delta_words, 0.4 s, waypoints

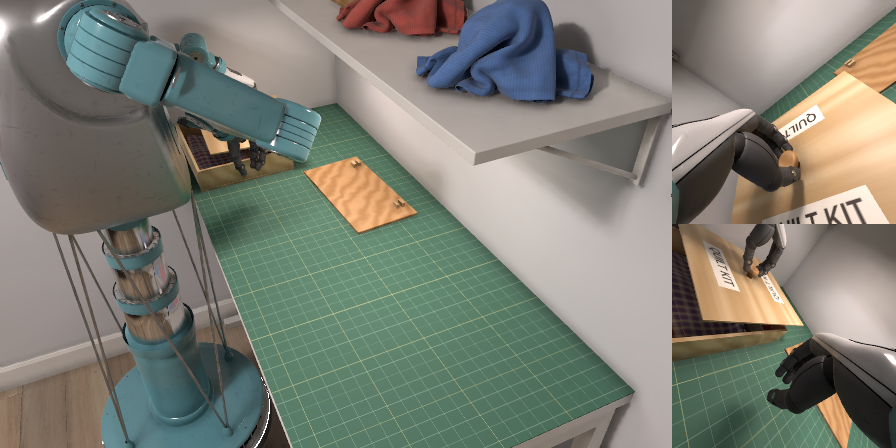R -236 684 1166, 0 100 0, 60 0 80, 20, tips 15 29 124, 21 64 125, 4 64 125. L -276 668 1433, 1 100 0, -83 0 -55, 23, tips 14 -27 124, 21 -65 126, 4 -65 125. Base. Camera 1587, -2 59 80, 100 4 0

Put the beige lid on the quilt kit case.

R right 0 open 1t500500500i500500500m500499500 L left 39 down 11 near 18 tipaway 0 close 15t504467487i499522491m501511496 B500500500
